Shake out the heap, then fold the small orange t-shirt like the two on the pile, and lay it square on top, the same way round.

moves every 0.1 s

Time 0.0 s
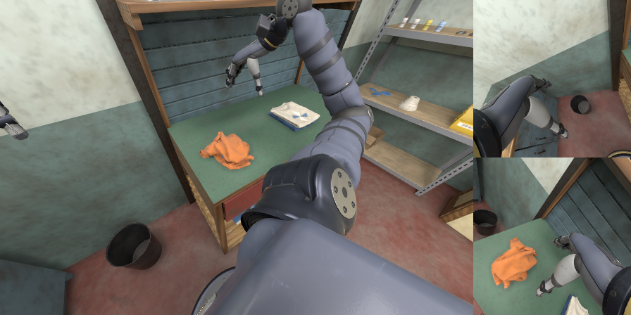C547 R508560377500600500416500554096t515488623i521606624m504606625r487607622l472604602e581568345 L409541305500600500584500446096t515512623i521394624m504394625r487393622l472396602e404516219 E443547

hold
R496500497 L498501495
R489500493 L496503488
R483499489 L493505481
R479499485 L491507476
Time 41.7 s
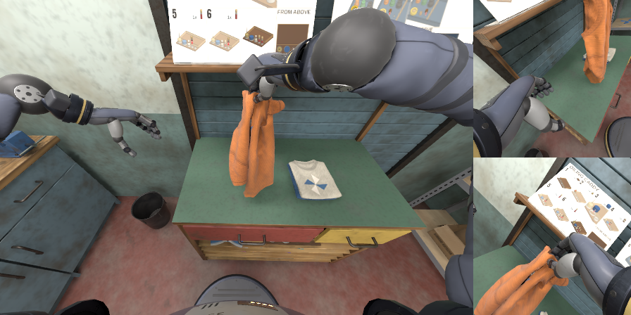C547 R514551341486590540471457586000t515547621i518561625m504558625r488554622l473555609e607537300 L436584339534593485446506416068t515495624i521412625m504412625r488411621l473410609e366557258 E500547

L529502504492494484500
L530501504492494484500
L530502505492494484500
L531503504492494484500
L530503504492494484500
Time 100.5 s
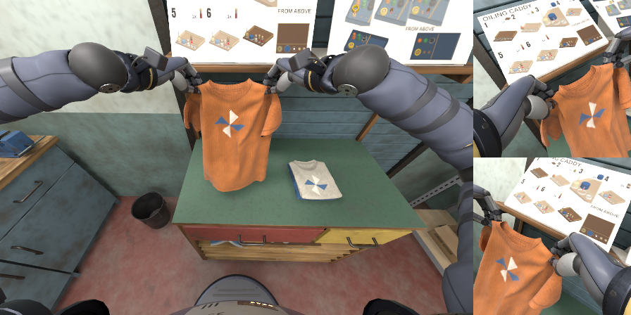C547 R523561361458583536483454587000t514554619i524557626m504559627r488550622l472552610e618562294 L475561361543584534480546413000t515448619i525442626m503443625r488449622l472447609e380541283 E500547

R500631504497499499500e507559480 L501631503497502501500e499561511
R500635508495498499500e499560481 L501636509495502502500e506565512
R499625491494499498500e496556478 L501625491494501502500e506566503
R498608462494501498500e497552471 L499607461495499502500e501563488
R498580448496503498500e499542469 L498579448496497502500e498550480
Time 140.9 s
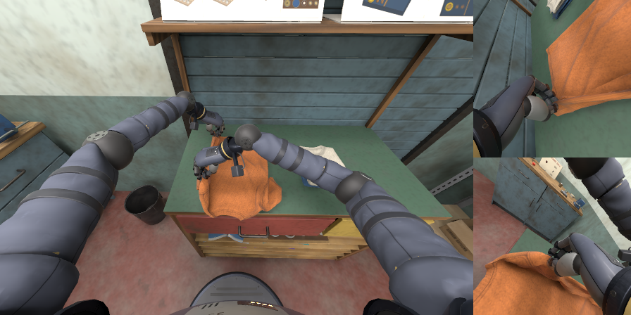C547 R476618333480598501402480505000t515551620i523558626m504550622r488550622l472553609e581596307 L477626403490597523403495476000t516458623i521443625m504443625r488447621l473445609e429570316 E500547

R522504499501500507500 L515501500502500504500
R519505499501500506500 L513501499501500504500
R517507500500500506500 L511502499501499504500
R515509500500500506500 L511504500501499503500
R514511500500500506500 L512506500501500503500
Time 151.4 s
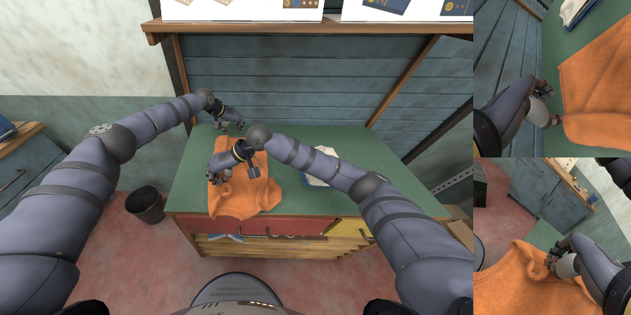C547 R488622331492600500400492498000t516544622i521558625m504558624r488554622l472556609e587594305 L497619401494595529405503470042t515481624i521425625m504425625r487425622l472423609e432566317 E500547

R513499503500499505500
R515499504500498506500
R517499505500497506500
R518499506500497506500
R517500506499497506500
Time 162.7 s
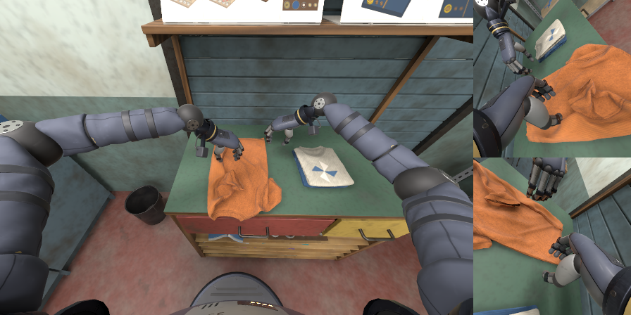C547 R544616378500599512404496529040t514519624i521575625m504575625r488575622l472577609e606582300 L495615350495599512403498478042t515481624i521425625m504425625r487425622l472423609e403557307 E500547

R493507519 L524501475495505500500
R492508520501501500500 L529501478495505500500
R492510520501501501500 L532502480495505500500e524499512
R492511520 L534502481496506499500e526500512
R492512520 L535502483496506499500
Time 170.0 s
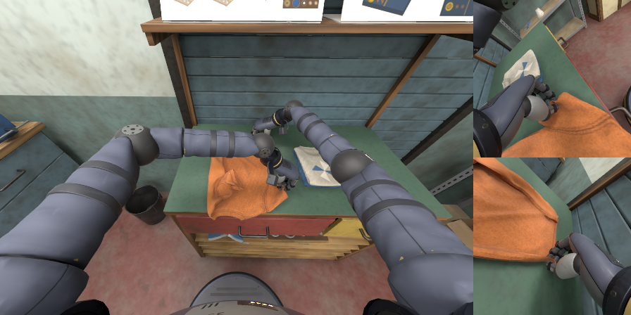C547 R530632402499599516405494530001t516542622i521558625m504558625r488555622l473557609e574583314 L544630331497600500400497498000t516458623i520443625m504445624r488448622l472446609e445568318 E500547

R497489500l500499500 L503483499m500503499
R497491500i500497500m500499500r500499500 L503486499
R497494500501500499500t500502499l500499500 L502490499l500501500
R499496500t500503499m500498500r500499500l500499500 L501494499
R500498500i500497499r500498500l500499500 Lt501487495r500501500
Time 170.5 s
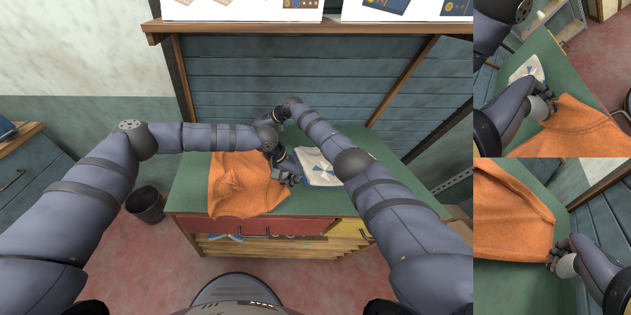C547 R529629402500598518404495529001t516541623i521557625m504557625r488554622l472556609e576582314 L545625330497600500400497498000t516458623i520443625m504445625r488449622l472447609e445564319 E500547

Rl500499500
Rt500504499l500499500
hold
Rm500499499
L499500500
R497498500 L495496500500500499500
R495496500500499499500 L491492499500500497500
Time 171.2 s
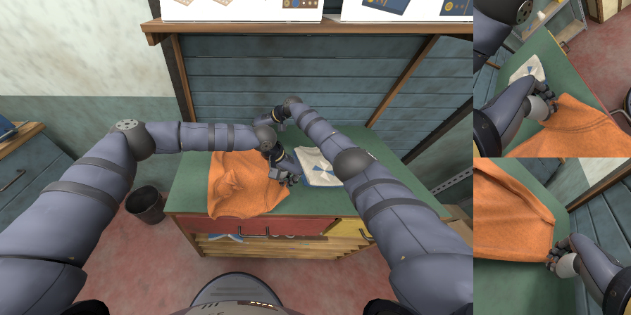C547 R528628402500598518404495529000t516542623i521557625m504557625r488552622l472555609e575582314 L544624330498600500400498498000t516458623i520443625m504445625r488449622l472447609e444564319 E500547

R493495500501499498500 L487489499500500496500e479495499
R491495500501500497500 L483487500500500495500e478493499
R490495500501500497500e498494502 L481487500500500495500e473497496
R490495500501500497500 L480488499500500495500
R491495500501500497500 L479490499500500495500
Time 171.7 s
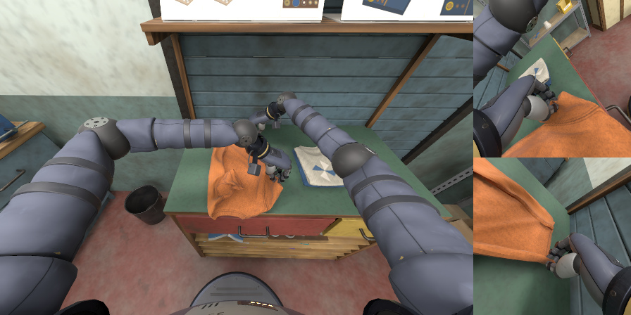C547 R524625402506598520404500528000t516542623i521557625m504557625r488552622l472555609e574578315 L535617330507600500400507498000t516458623i520443626m504445625r488449622l472447609e431562317 E500547

R490497499501500498500 L477492499500500494500
R490497499501500498500 L475492500500500494500
R489498500501500497500 L473492500500500494500
R488498500501500497500 L472494499500500494500i500510496
R488499500501500497500 L472496499500500494500e467505485
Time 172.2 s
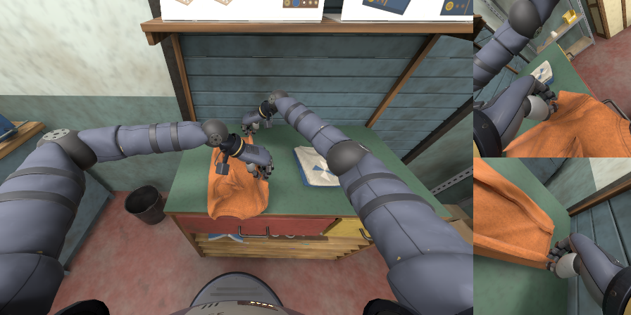C547 R518624402511597521404504528000t516542623i521557625m504557625r488552622l472555609e570577316 L521613330519598501402519498000t516458623i521443625m504445625r488449622l472447609e413566312 E500547

R488500500501500496500 L472500499499501494500
R488501500500500497500 L472503500499501495500
R487502500500500497500 L472505500500500495500
R487504500501500497500 L472506500500500495500
R486504500501500497500 L473507500500500495500
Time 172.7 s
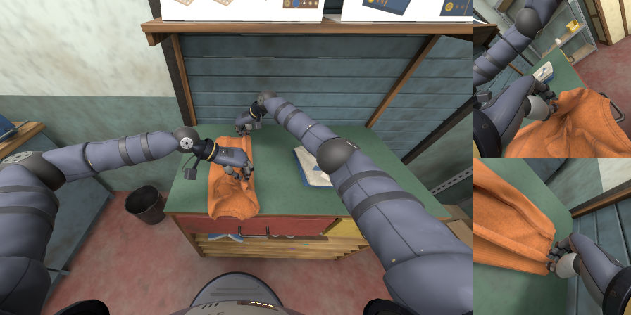C547 R511626402517596522405510528000t516542623i521557625m504557625r488552622l472555609e564576317 L505615330529596501404529498000t516458623i521443625m504445625r488449622l472447609e397572301 E500547

R488505500501500497500 L475509500500500495500
R489505500501500497500 L477511500500500495500
R489507500501500497500 L479513500500500496500e484510482
R489507500502500497500 L481516500500500496500e487511483
R490508500502499498500 L482517501500500496500e490513484
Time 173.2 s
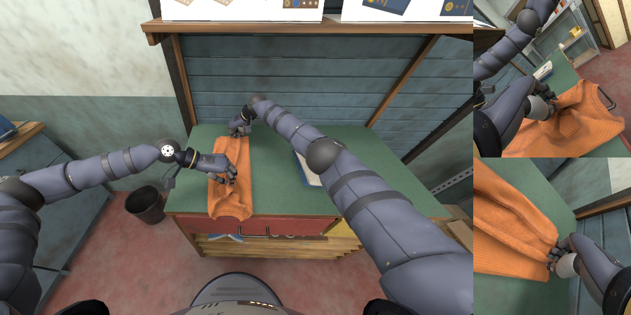C547 R505629402522594525405515529000t516542623i521557625m504557625r488552622l472555609e557576317 L494622330538593501407538498000t516457623i521443625m504445625r488449622l472447609e387579291 E500547

R493507500501499498500 L485515501499500497500e492511487
R494506500500500498500 L489512500500500498500
R496503500 L494506500500500499500
hold
hold
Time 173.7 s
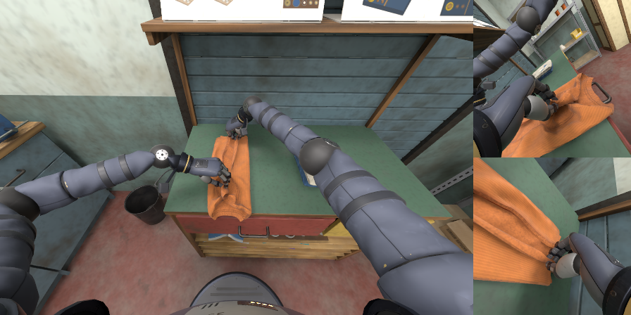C547 R503631402524594525406517528000t516542623i521557625m504557625r488552622l472555609e553576317 L490626330540591501409540498000t516457623i521443625m504445625r488449622l472447609e385582286 E500547

R501500500
hold
hold
R501501500501500501500 L500503500500500501500t501489496i499509497r500499500
R502502500 L501505500500500503500t500496498i499505498m500500499r500496500l500496500
R503503500500499502500t500502499r500501500l500501500 L501505501500500504500t499504501i500500499m500497501r500493500l500494500
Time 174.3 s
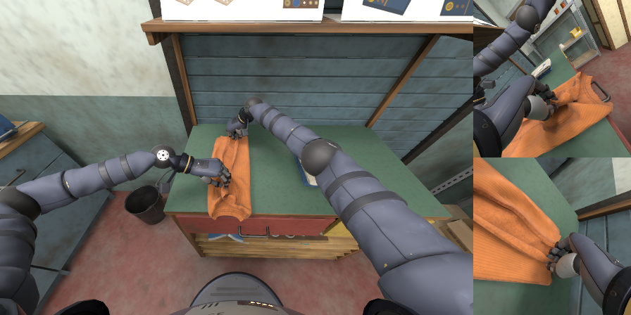C547 R503631402523594526405515528000t516542623i521557625m504557625r488552622l472555609e554577317 L490627330538592501408538498000t516458623i521443625m504445625r488448622l472447609e385582287 E500547

R502503499500499503500t500496500i500501500m500501500r500505500l500505500 L500504501500500505500t499509502i500497500m500495501r500491500l500492500
Rt499493501i500503500m500503500r500508500l500506500 L499502501500500505500t499510502i500495501m500494501l500493500
R500500500501499502500t499491502i500505501m500505501r500508500l500507500 L500501501500500505500t500508501i500496501r500495500l500495500
R499499500t500493501i500505501r500506500l500506500 L499500501500500505500i500496500m500496500r500496500l500495500
R498500500500499501500t500495500i500504500m500504500r500505500l500505500 L498500501500500505500i500498500m500498500l500497500
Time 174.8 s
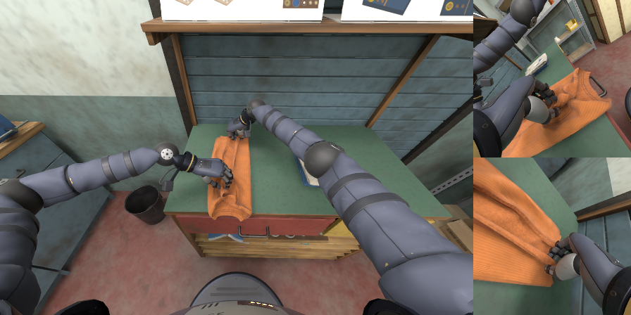C547 R504632402519595527404511527013t515533625i521561626m504561625r488561622l472563609e556578317 L489628331530595501405530498016t515469625i521438626m504438626r488438622l472436609e386579290 E500547

R497500500500499501500t500496500i500504500m500504500r500504500l500505500 L498500500500500505500t500503500i500497500m500497500r500496500l500496500
R497499500l500503500 L498500500500500505500
R497499500501500501500t500495500i500504500m500504500r500504500l500504500 L498499500500500504500t500504500i500496500m500496500r500496500l500496500
R496499500501500502500l500503500 L497500500500500504500m500498500r500498500l500498500
R496500500500500502500t500495500i500505500m500505500r500505500l500505500 L497500500500500505500t500504500i500495500m500496500r500496500l500496500
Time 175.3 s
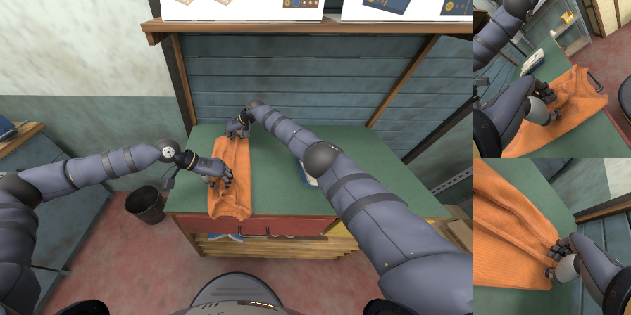C547 R502632402516595528404509526025t515527624i521567625m504567625r488567622l472569609e556579317 L487629331521598500402521498025t515473625i521433626m504433626r488432622l472431609e387577292 E500547

R496500500 L497499500500500505500t500502500i500498500m500498500r500498500l500498500
R496499500500499501500t500495500i500505500m500505500r500505500l500505500 L496499500500500504500t500505500i500496500m500495500r500496500l500495500
R496498500501499502500t500497500r500503500 L495500500500500504500t500503500i500498500m500498500r500498500l500498500
R495499500501500502500t500497500r500503500l500503500 L495500500500500504500t500503500i500497500m500497500r500497500l500497500e500492502
R494499500500501502500i500501500m500501500 L495500500500500504500t500502500i500498500m500498500r500498500l500498500
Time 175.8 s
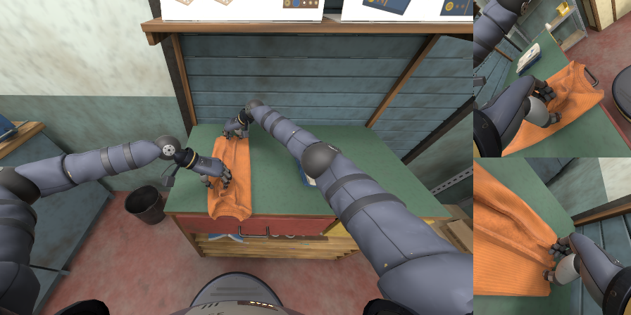C547 R499632402514595528404506526036t515521624i521573625m504573625r488573622l472575609e555579317 L485629331513599500401513498034t515478625i521429626m504429626r487428622l472426609e387573293 E500547

R492498499500500502500 L493499501500499504500
R492498499501500502500i500501500m500501500 L491499500500499504500t500502500i500499500m500498500r500499500l500498500
R491498499501500503500 L491499500500499504500r500499500l500499500
R492497499501501503500t500499500l500501500 L492499501500499503500i500499500r500499500l500499500
R494496499501501503500 L492498502500499503500
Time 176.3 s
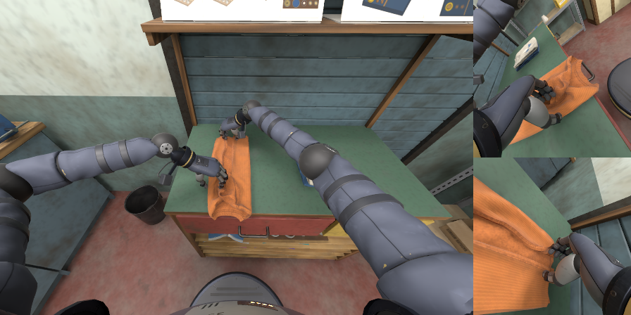C547 R494631402509595529404501526038t515520624i521574625m504574625r488574622l472576609e554580316 L480628331506600501400506496039t515480625i521427626m504426626r487426622l472424609e386571292 E500547

R497496500500501503500 L492498503500498503500
R500494499500502503500 L492496506499496502500
R503490498500503503500i500501500r500501500 L491493510499493501500t500501500i500499500r500499500l500499500
R507487497499505504500 L489489515500490501500
R509483495499508505500e526498500 L488486518500488501500
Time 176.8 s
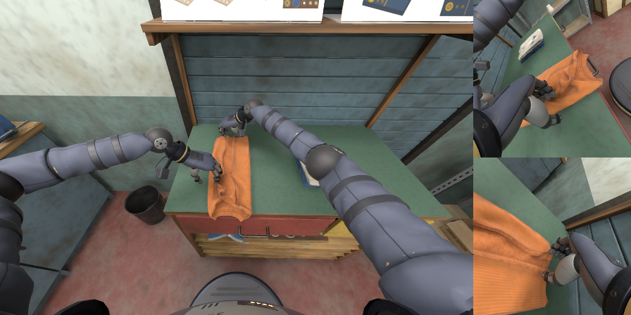C547 R495626401505596529405495532039t514520624i521574625m504574625r488575622l472577609e559581316 L475625336503600500401503485040t514480625i521426626m504426626r487425622l472423609e385568291 E500547

R511482494499509505500 L488484520500486501500
R512481494498510505500t501499500m500501500l500501500 L488482521500484501500m500499500
R511481494498510505500 L488483520500485501500
R510482495498509504500t500499500 L489484519500486501500e499487500
R508486496498507503500 L491487515500488501500
